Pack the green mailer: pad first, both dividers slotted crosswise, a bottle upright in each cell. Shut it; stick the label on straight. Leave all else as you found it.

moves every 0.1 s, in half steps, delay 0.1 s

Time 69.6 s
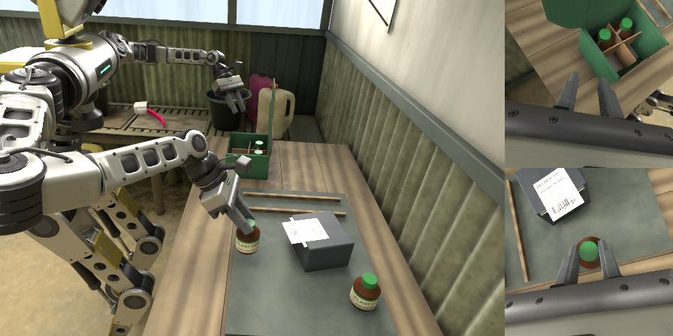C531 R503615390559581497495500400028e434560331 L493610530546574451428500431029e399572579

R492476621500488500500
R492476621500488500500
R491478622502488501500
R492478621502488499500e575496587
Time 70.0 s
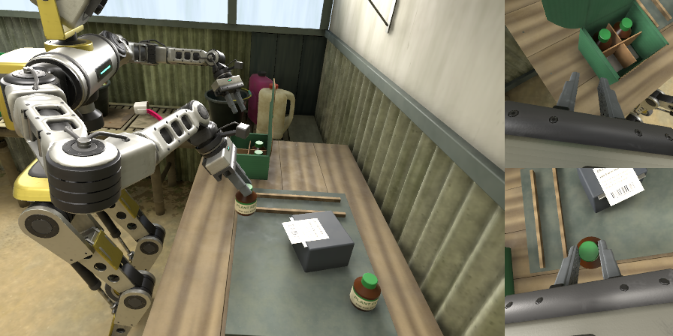C531 R501610417558581502504500400028e453560346 L493609530546574451428500431029e399572579

R492476621501486498500e568494595
R492478621500486500500e561490599
R492480621502488501500
R491478622502488501500
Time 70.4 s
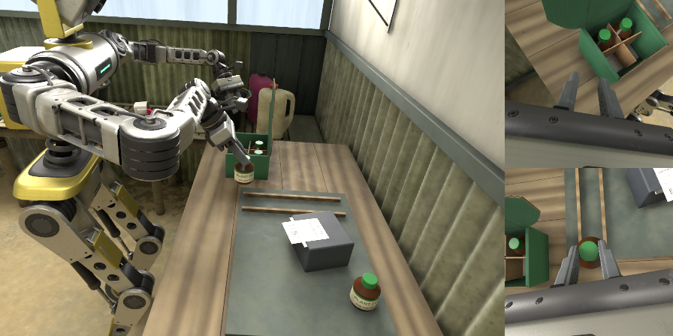C531 R500605444558581508513500401028e467559368 L493610530546574451428500431029e399572579

R491478622500486500500
R491480622501484498500
R491484622501484498500
R491486622500484500500
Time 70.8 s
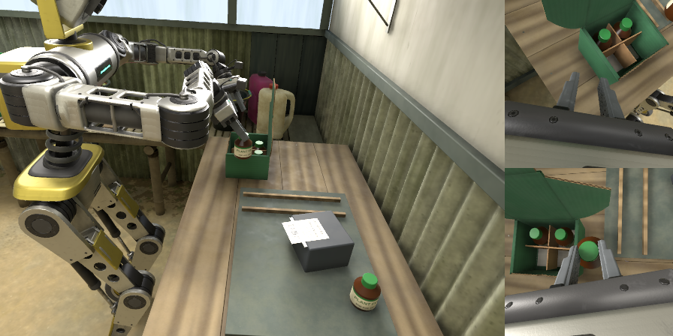C531 R498601471557581514524500403028e472558392 L493609530546574451428500431029e399572579

R490490620500482500500e497490603
R491498608502482499500e492490585
R494506590502480499500e489504566
R497514568500480500500e490508547
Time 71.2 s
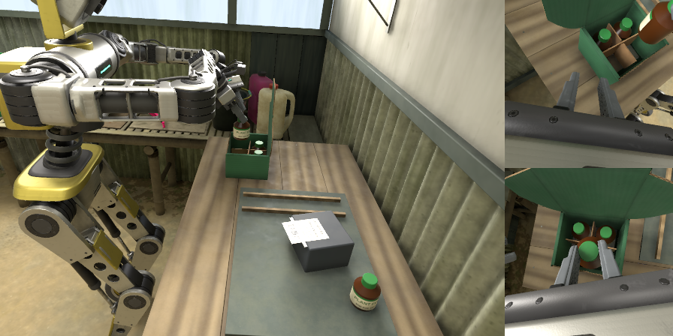C531 R496600493555581520535500406028e471557411 L493610530546574451428500431029e399572579

R497520545500482500500
R498514520
R501504504
hold
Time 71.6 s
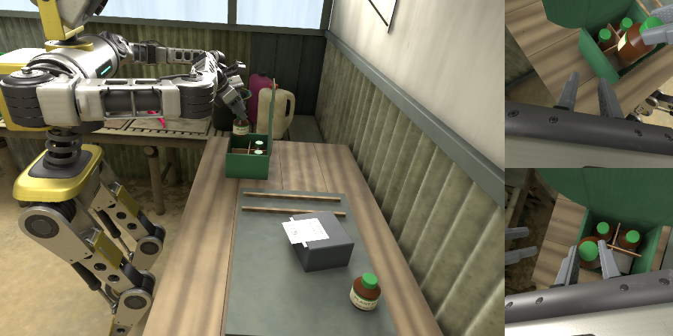C531 R496603501553581526544500410028e470558415 L493609530546574451428500431029e399573579

hold
hold
hold
R498516499
R498536499
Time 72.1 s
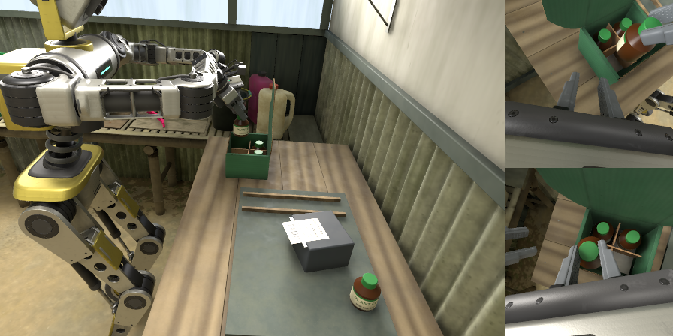C531 R496605501553581526544500410028e470559415 L493609530546574451428500431029e399573579

R500552500
R502562501
R500564500
R498560499
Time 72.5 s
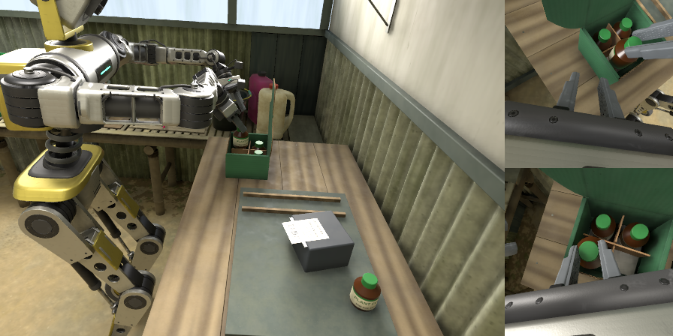C531 R496618501553581526544500410028e469566415 L493610530546574451428500431029e399573579

R500548500
R500534500
R498526499
R498522499
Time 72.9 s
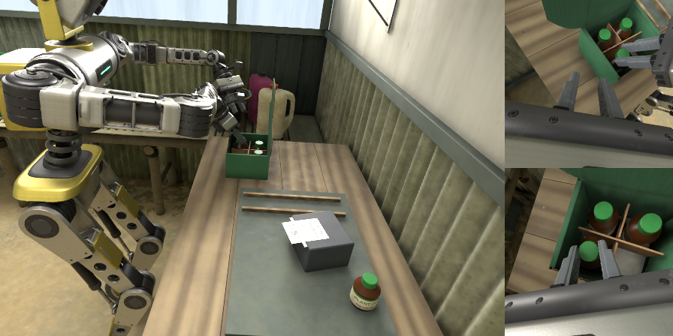C531 R496626501553581526544500410028e468570416 L493610530546574451428500431029e399573579

R500512500
hold
hold
R500500500500500500510
hold
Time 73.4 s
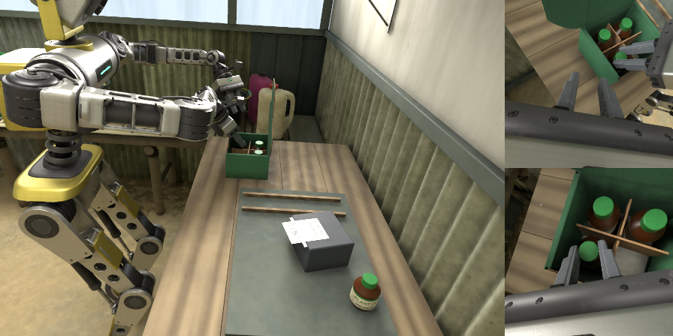C531 R496628501553581526544500410037e468571416 L493609530546574451428500431029e399573579

hold
hold
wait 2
R489476495
R479448487
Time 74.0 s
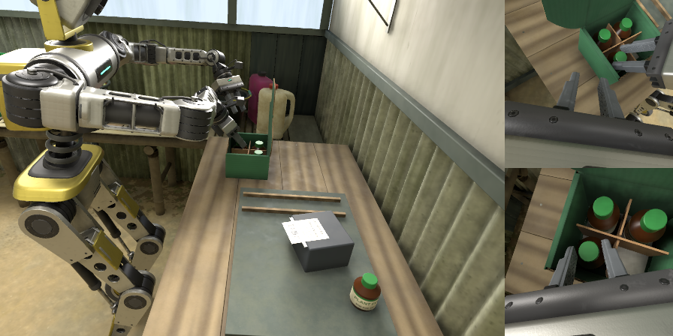C531 R495626501553581526544500410038e468570415 L493610530546574451428500431029e399573579

R478432477500502500500
R482432461500504500500
R502456430501510498500
R524486397501516498503
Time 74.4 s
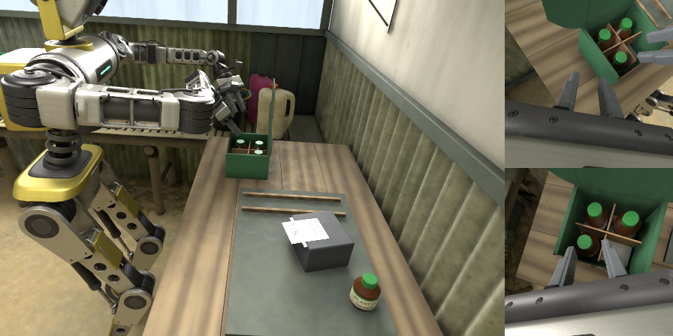C531 R493613488555580523539500408038e471564407 L493610530546574451428500431029e399573579

R541500383501518498500
R547504382499516498500e500490402
R549504383499514498500e491490402
R552502386501514496500e484494399
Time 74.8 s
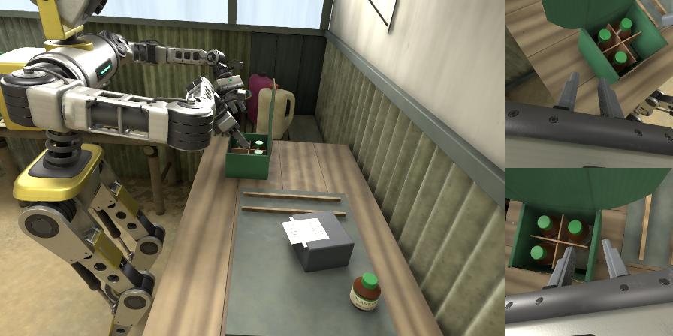C531 R503613462559579517528500404041e471562384 L493609530546574451428500431029e399572579

R554506387501514498500e478496406
R554504387499514498500e472494411
R554502389499512498500e467496415
R557502390501512498500e464496425
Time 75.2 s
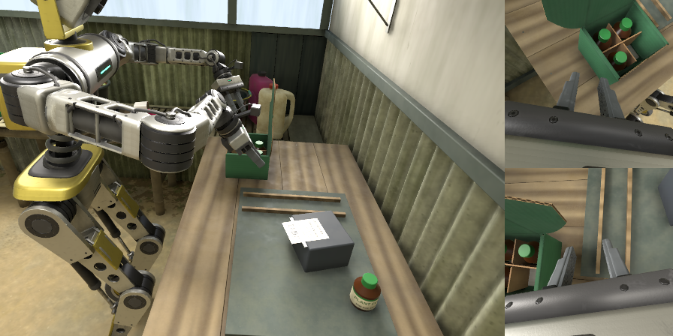C531 R513614440562578512520499402041e465561364 L493610530546574451428500431029e399572579

R558504388501512498500e460498430
R558504388501510498503e460498438
R557504390501510498500e463494448
R557504390501512498500e465492454
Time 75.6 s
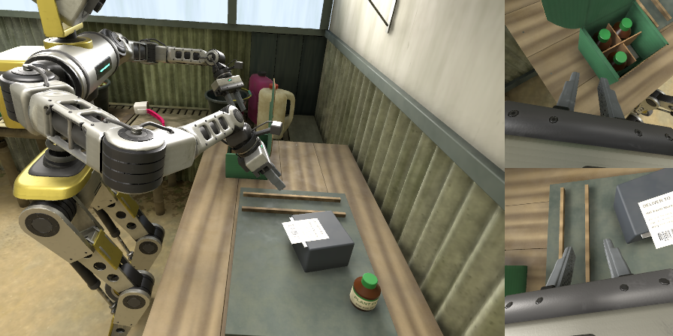C531 R528615412564577506510500401044e456561350 L493610530546574451428500431029e399572579

R557502390499512498500
R557502390499512498500
R557504390501512498500
R557504390501512498500
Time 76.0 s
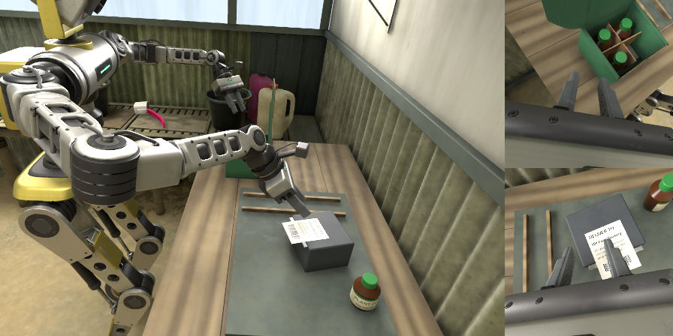C531 R540615387565576500501500400044e450560343 L493609530546574451428500431029e399572579

R556502387501510496500
R553502390501510496500e495496494
R548502400499512498500
R543500417499510498500
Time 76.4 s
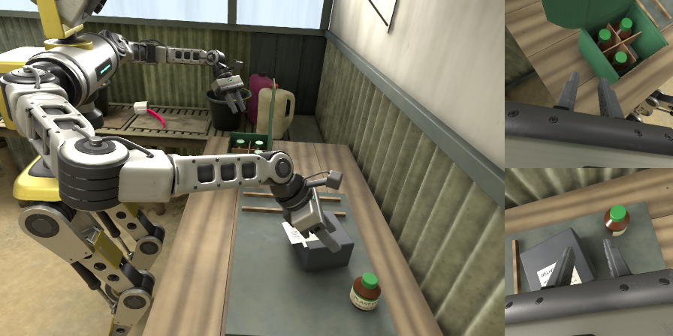C531 R551616366566575496494500400044e449560342 L493609530546574451428500431029e399572579

R531502436501508498500
R522502454
R511500476
hold
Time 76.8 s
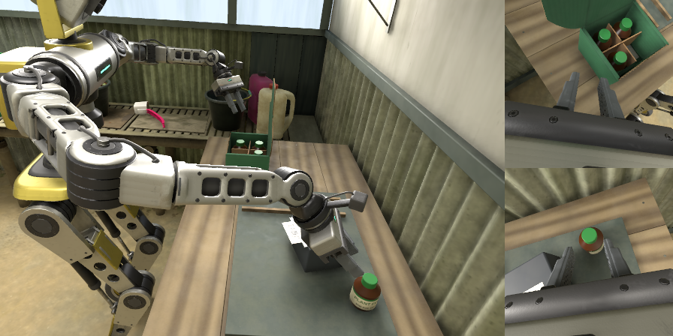C531 R556616356567574494490500400044e450561343 L493610530546574451428500431029e399572579

hold
hold
R513518500
R525534499500502500497
R529536502
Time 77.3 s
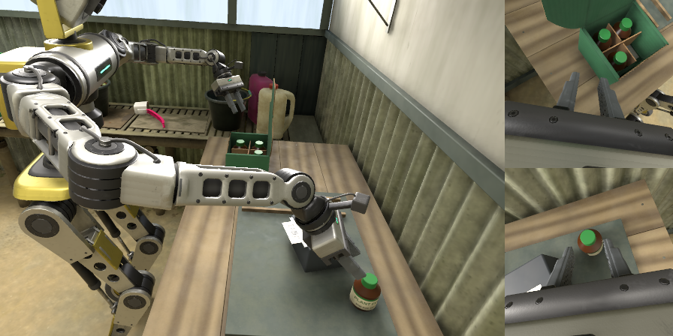C531 R557619356566574494490500400044e453563346 L493609530546574451428500431029e399572579

R525528501
R519522499
R515520498
R515518498
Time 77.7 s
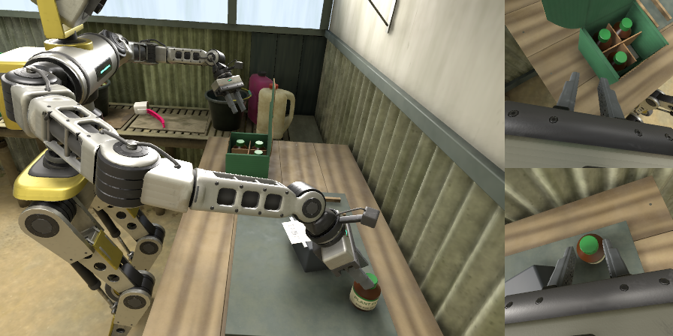C531 R563626356566574493490500401041e457567352 L493609530546574451428500431029e399572579

R515514498
R509508498
hold
R500500500
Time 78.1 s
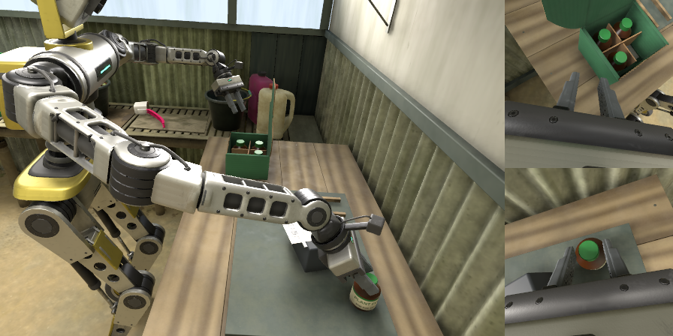C531 R565628355566574493490500401041e459568355 L493610530546574451428500431029e399572579

R500500500500500500483
hold
hold
hold
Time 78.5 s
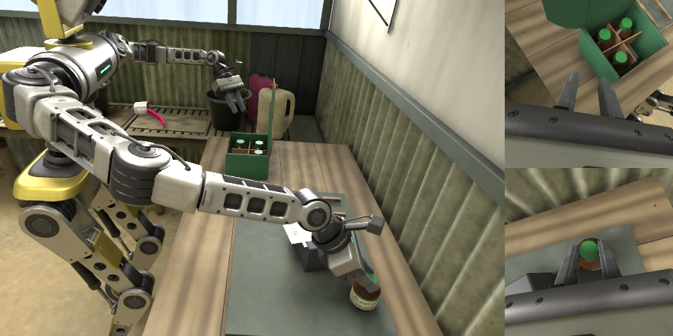C531 R565627355567574493490500401028e459568355 L493609530546574451428500431029e399572579

R500500500500500500495
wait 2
R499472502
R496440507500498500500
R483418524500496500500
R469416547500494500500
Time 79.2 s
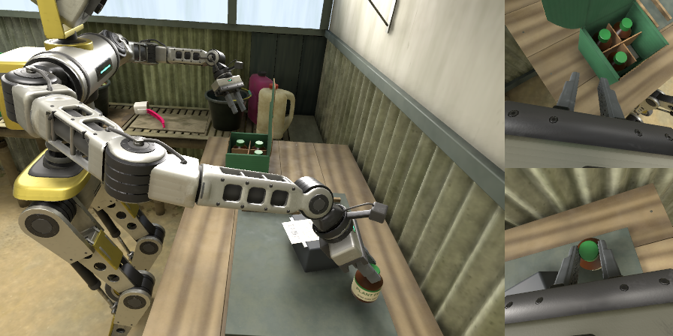C531 R562614359567574494492500400028e457563350 L493609530546574451428500431029e399572579

R454428572500494500500
R442446591500494500500e475464470
R437464600500494500500
R434476604500494500500
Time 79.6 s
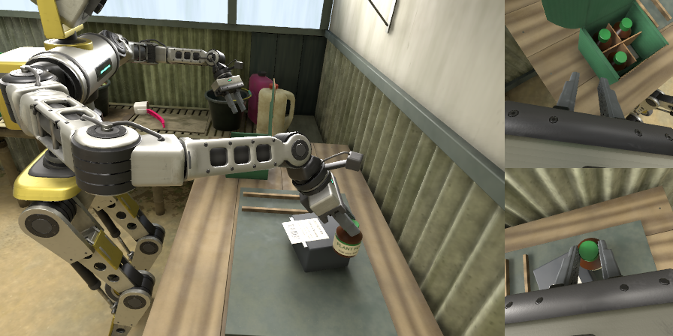C531 R550603379567574497496500400028e452556344 L493610530546574451428500431029e399572579

R434482606500494500500
R434486606
R435490608502496501500
R436494611502494501500e526492531
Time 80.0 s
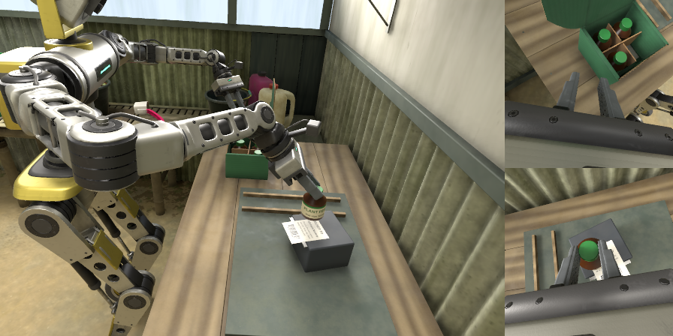C531 R537601400567574499499500400028e453555346 L493609530546574451428500431029e399572579

R437498609e532492539
R435498608500496500500e535496546
R435502608499496502500e539498557
R439502607499496502500e541500566
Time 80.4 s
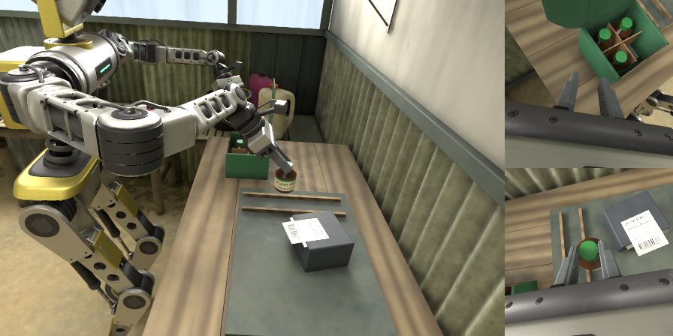C531 R523600424567574501502500400028e461553356 L493610530546574451428500431029e399572579

R439502607500496500500e539500572
R439506609500496500500e538504582
R441504610500494500500e534502591
R443504610e529504600
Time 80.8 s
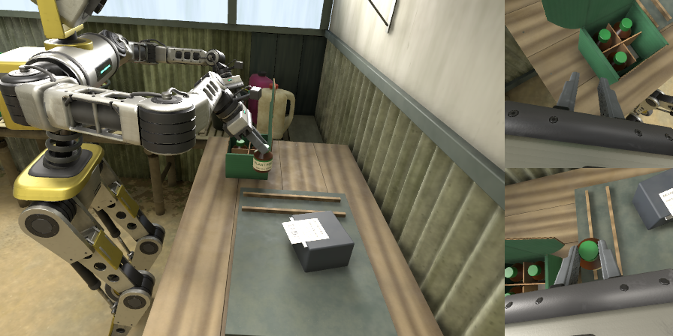C531 R510601448567574504505500400028e469554374 L493609530546574451428500431029e399572579

R446506611500496500500e522504604
R451506611502494501500
R458506602500494500500
R465502590500494500500
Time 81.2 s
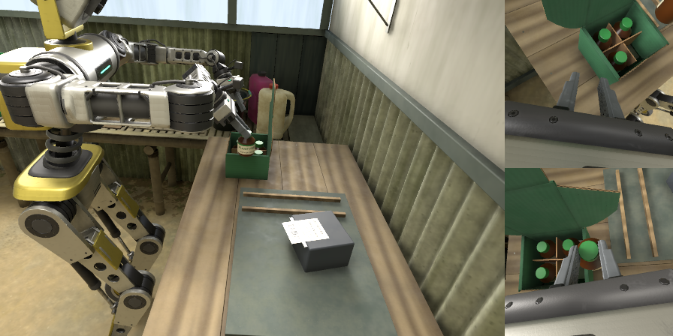C531 R498603475566574506509500400028e472555398 L493610530546574451428500431029e399572579

R475502570
R486502548
R493500523501498498500
R498500508
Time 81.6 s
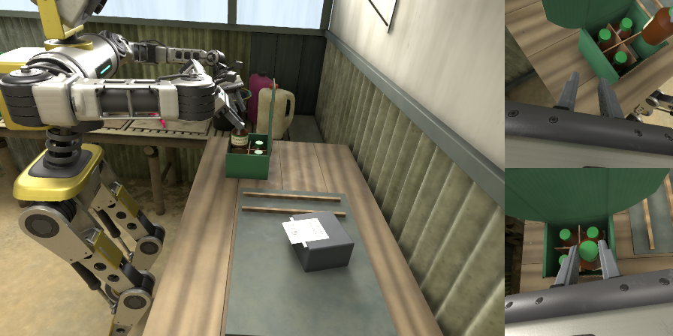C531 R495603483567574507511500401028e471556409 L493610530546574451428500431029e399572579

hold
hold
R501516498
R501534498
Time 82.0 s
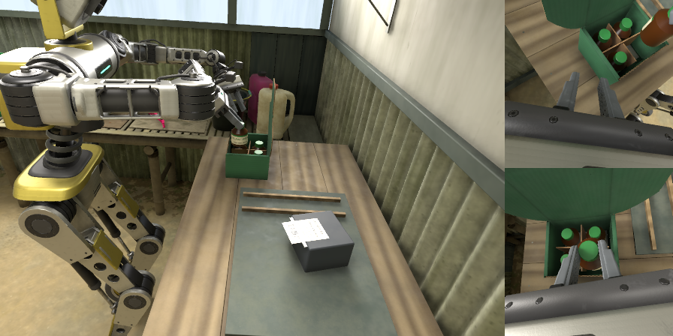C531 R495605483567574507511500401028e471557409 L493609530546574451428500431029e399572579

R501552498
R498562499
R498564499
R500560500
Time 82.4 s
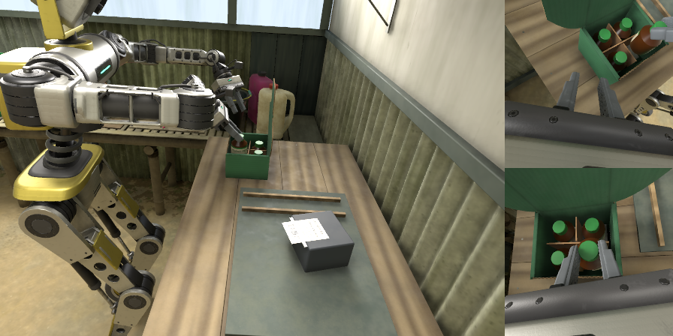C531 R495617483567574507511500401028e471564409 L493610530546574451428500431029e399572579

R500548500
R498536499
R500526500
R500522500
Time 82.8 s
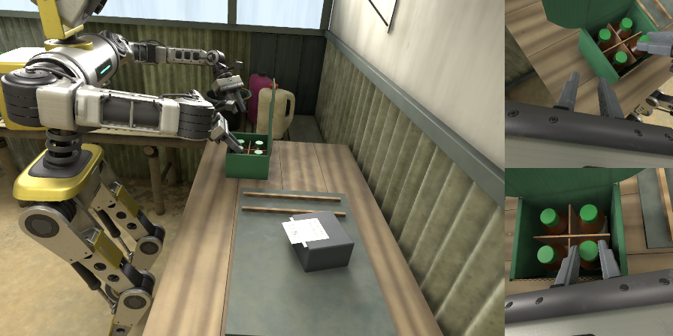C531 R495627483567574507511500401028e470569410 L493609530546574451428500431029e399572579

R500512500
hold
hold
R500502500499500502510
hold
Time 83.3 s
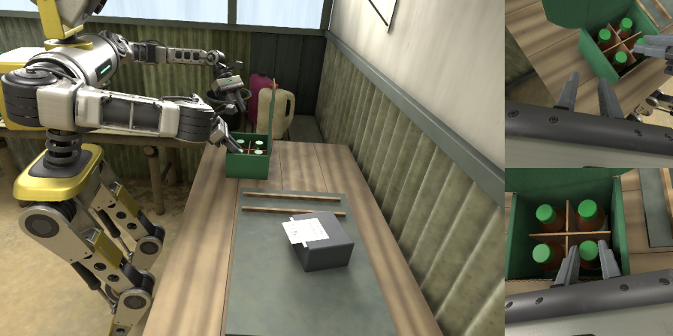C531 R495628483567574507511500401028e470570410 L493609530546574451428500431029e399572579

R500500500500500500500
hold
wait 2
R486476498e503480503 L527494502502506501497
R472452496 L556480500504510501489
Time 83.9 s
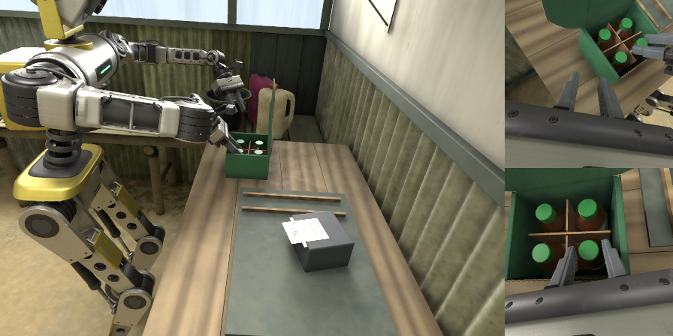C531 R495627483566574507511500401038e470568410 L494609530546574451427500431027e402574578

R469438493496498501500 L571452492505514504500
R471440485489494503500 L573428484507518504492
R487466467472484511500 L571412479507520504500
R506492450455472520497 L567414476505520504496
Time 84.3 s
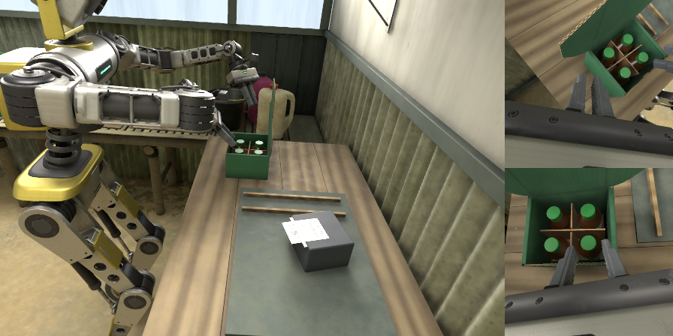C531 R488615480565576505515494401038e471560408 L509597527538577449419500441010e425577568

R520482439450464527500 L568444480505520504500
R524456434454460530500 L568480487505518504495
R527430435463456533500 L557508492506512502500
R532414441473454534500 L540520499504508501500
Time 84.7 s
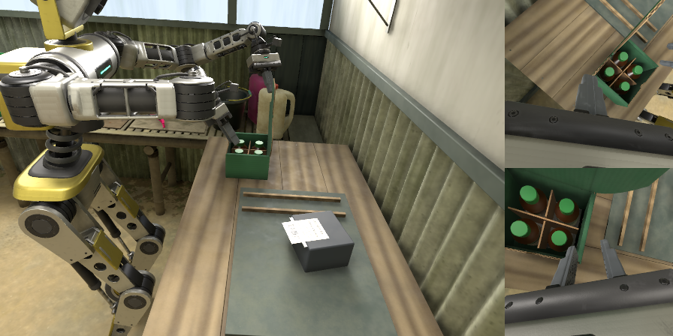C531 R493608467548587492546467417035e472549398 L524587523527580447411499454000e443569556

R537408446485452535500 L520516502
R539410451494448534497
R546422457506444531500
R550440465517442528500
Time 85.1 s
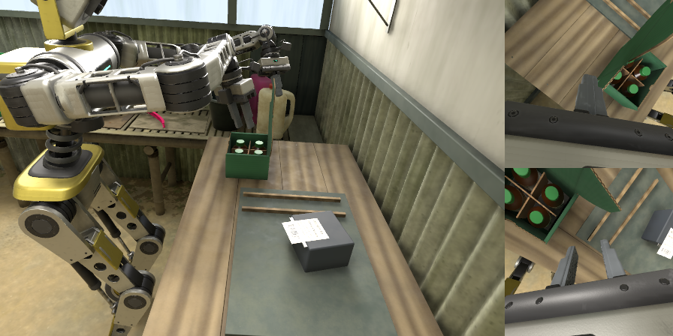C531 R502586454523597502583481448032e470542384 L528590523526581447410500456000e445569553

R553474474525442520500
R552506486530446513500
R545532495529456507500
R540546499527466502497
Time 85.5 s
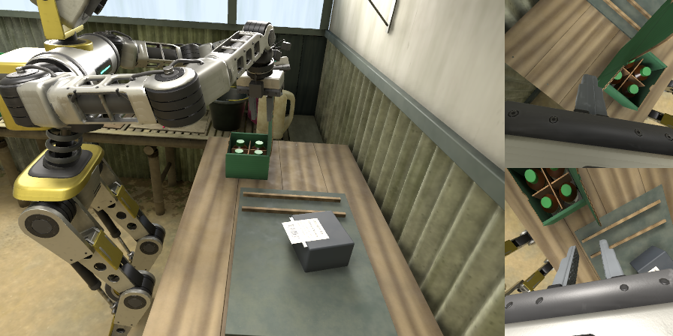C531 R512584450507596526598498479032e470549377 L528590523526581447410500456000e445569553

R529542502521474500497
R520532504515482498500
R510518501509492498500
hold
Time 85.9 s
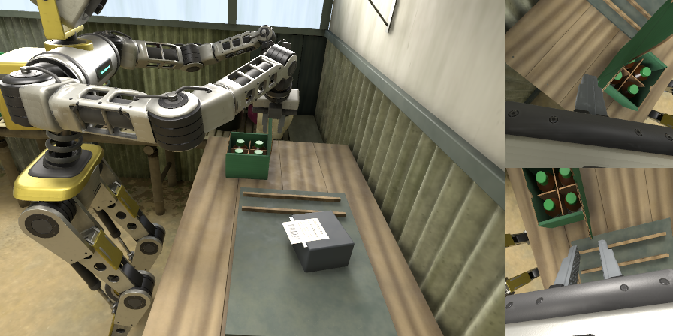C531 R518593450502591541600500497029e470556376 L528590523526581447410500456000e445569554

hold
hold
hold
hold
R500516508 L502514501
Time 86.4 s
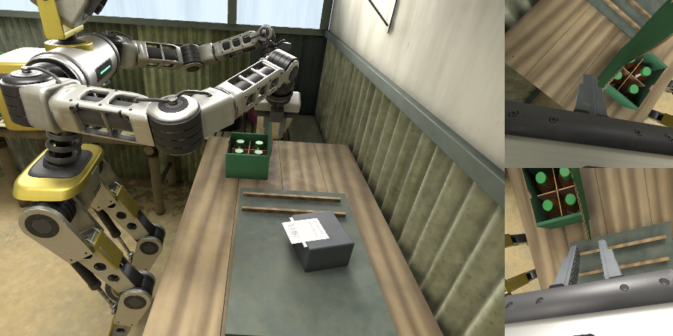C531 R518593450502591541600500496029e470556376 L528590523526581447410500456000e445569553

R500530515500498500500 L501530502
R501536517 L499538502
R501534517 L500534500
R500532515 L500532500
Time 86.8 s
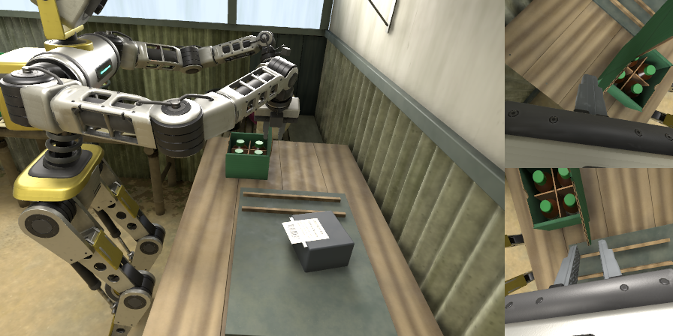C531 R518599453501591541600500497029e470560378 L528596524526581447410500456000e444572554

R501528511 L500530500
R500516506 L500518500
hold
hold
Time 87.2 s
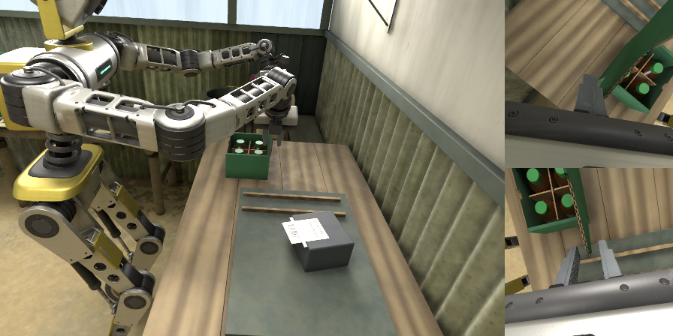C531 R518604455501591541600500497029e470562379 L528601524526581447410500456000e443574554

R500500500500500500471
L500500500
hold
hold
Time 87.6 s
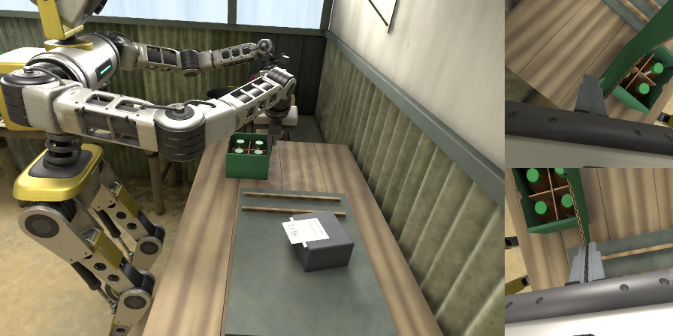C531 R518604455501591541600500497002e470562379 L528601524526581447410500456000e443574554

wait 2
R489500501500516500500 L494500500
R478500504500534500500 L485500502
R471500506500546500500 L480500503
R468500509500552500500 L479500502
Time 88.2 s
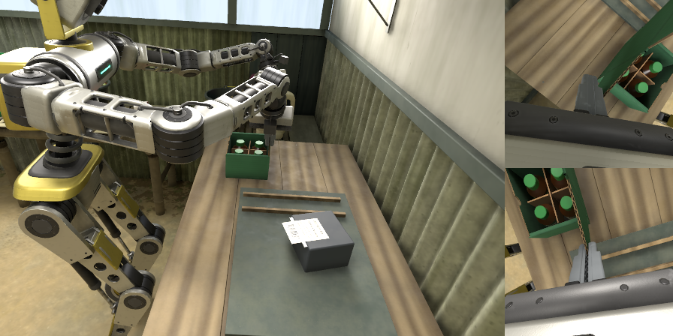C531 R515604456509591540598499480002e469561374 L526601524526581447410500456000e441575556

R464500515500558500500 L470500502
R463500520501564498500 L462500501
R463502527501570498500 L459502498
R466502530502574499500 L460502495500500500500
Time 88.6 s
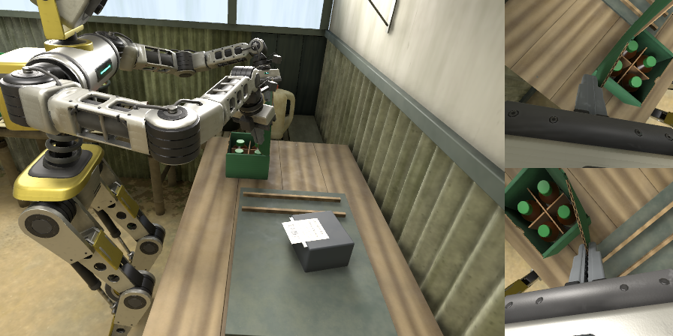C531 R506604460530590530574497433002e469559375 L518601524526581448410500455000e434577561

R470504533503574497500 L461502491
R475502534503568497500 L462502487
R481502530503554497500 L464504481
R487504523504540495500 L467504476
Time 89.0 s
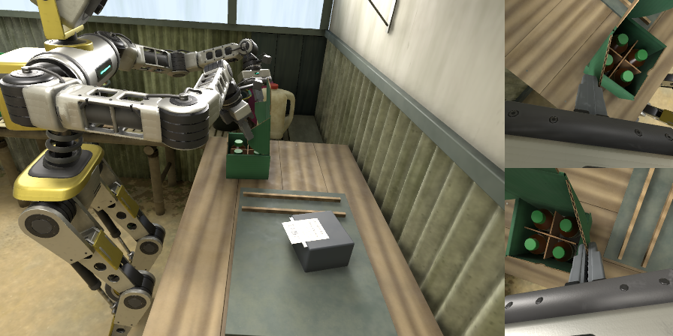C531 R501605467543589515537497407002e472558388 L510602522527581448411500455000e428578566

R491504518504532495500 L471506473
R493504517502528494500 L475506472
R495504517502526494500 L479506471
R495504515501524496500 L483506472
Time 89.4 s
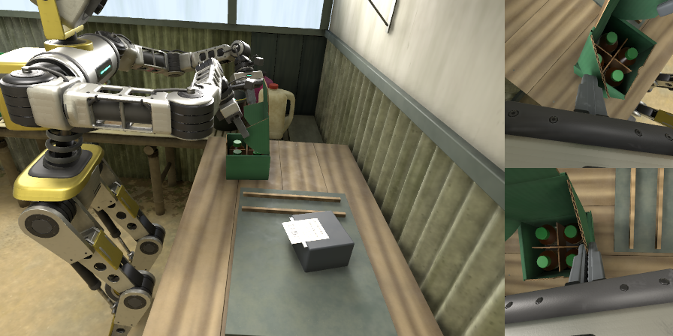C531 R499606471551586505511499401002e472559397 L504603515526581448411500455000e424579568

R496502513501522496500 L489504474
R495502511501518496500 L492504477
R498502508501510498500 L494502486
L497500495
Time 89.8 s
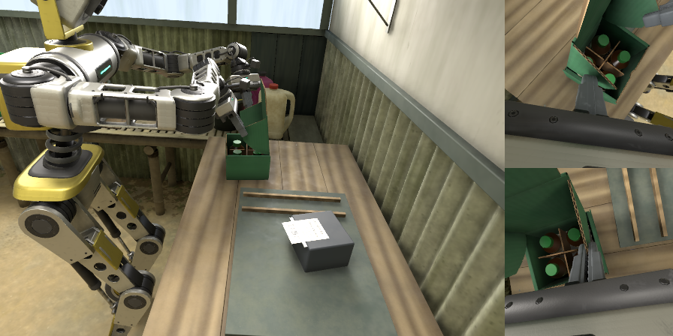C531 R499606474553585499497501400002e472560402 L502604511526581448411500455000e424580567

R500500500
hold
L498500499500498500500
R498502499501498496500 L485502495500488500500
